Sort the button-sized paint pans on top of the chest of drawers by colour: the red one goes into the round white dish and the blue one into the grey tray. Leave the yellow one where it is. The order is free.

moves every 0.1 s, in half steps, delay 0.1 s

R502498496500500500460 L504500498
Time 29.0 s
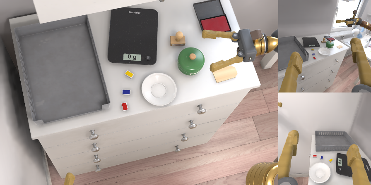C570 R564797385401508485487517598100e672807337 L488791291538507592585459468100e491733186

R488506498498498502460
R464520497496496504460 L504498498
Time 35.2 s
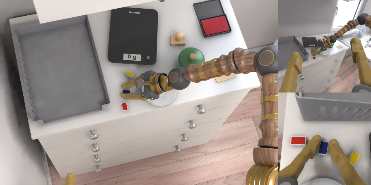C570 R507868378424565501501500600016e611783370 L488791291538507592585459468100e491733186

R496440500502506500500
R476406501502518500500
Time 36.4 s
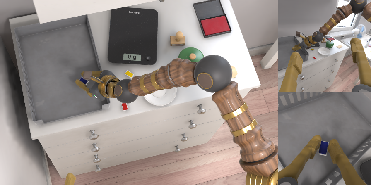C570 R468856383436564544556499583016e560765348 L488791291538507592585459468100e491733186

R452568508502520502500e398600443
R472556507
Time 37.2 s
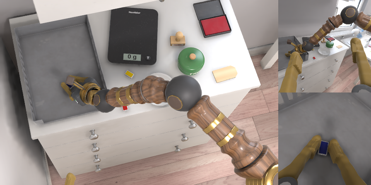C570 R460867385439562549563499578016e549777343 L488791291538507592585459468100e491733186

hold
hold
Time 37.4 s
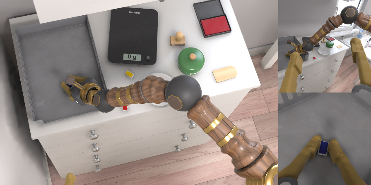C570 R460867385439563549563499578016e549777343 L488791291538507592585459468100e491733186

R512504500
R512506502
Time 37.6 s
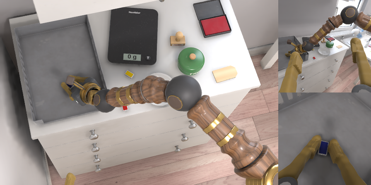C570 R460867385439563549563499578016e549777343 L488791291538507592585459468100e491733186

hold
hold
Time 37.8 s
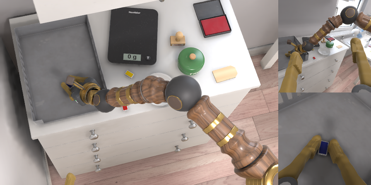C570 R460867385439563549563499578016e549778343 L488791291538507592585459468100e491733186

hold
R512504500500502498510
hold
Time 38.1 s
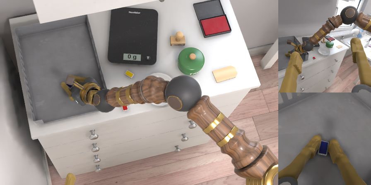C570 R460867385439563549563499578017e549778343 L488791291538507592585459468100e491733186

R512502500
hold
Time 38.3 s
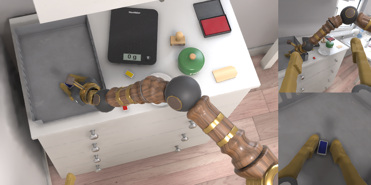C570 R460867385440563549563499578026e549778343 L488791291538507592585459468100e491733186

R518488495
R528466487500504498500
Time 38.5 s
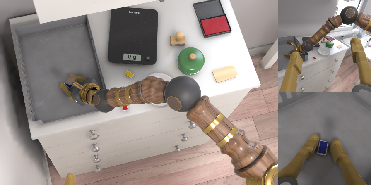C570 R460867385440563549563499578026e549777343 L488791291538507592585459468100e491733186

R545440472500510498511
R567422456500520498500
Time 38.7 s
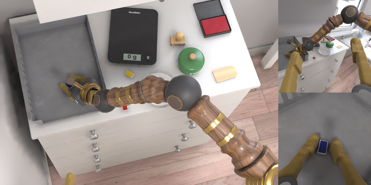C570 R461864384440563549563499577026e550772342 L488791291538507592585459468100e491733186

R588422441498528498500
R602430430498536498500e502418448
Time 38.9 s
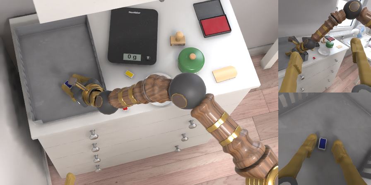C570 R466857380443563552567500574037e553764340 L488791291538507592585459468100e491733186

R612444426496542496500
R619458424496546496500
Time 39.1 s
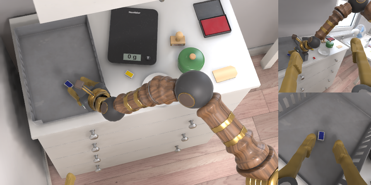C570 R473852374448564557574500567037e555755336 L488791291538507592585459468100e491733187

R625472424496548496500
R630488426496548496500e491472458
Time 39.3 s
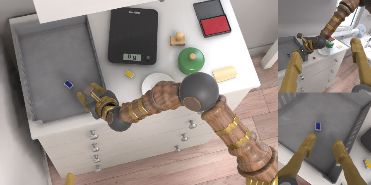C570 R482848368456565562582501557037e556749332 L488791291538507592585459468100e491733187

R630512439496546496500e485492470
R625538460496544496500
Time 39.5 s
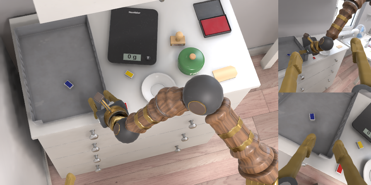C570 R493847362465566567589501546037e557746329 L488791291538507592585459468100e491733187

R604562488498536496500
R571574520498528496500
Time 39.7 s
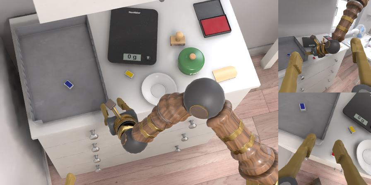C570 R502850359473567569593501536037e555747329 L488791290538507592585459468100e491733186

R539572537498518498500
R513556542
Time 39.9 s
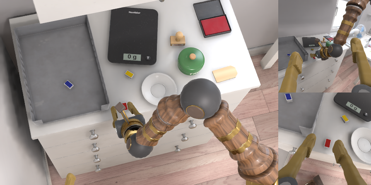C570 R508857361479567571596500528037e553752331 L488791291538507592585459468100e491733186

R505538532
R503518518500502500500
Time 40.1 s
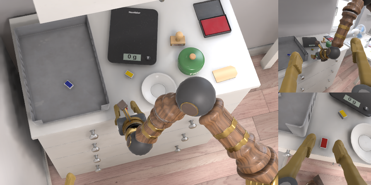C570 R508862364481568571597500526037e553755334 L488791291538507592585459468100e491733186

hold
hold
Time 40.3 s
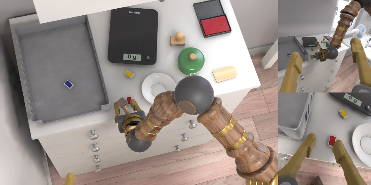C570 R508863366481568571597500525037e552756334 L488791291538507592585459468100e491733186

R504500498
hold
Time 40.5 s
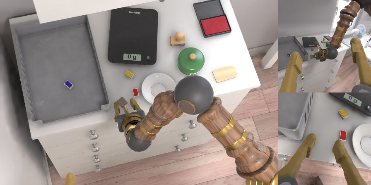C570 R508863366481568571597500525037e552756334 L488791291538507592585459468100e491733186

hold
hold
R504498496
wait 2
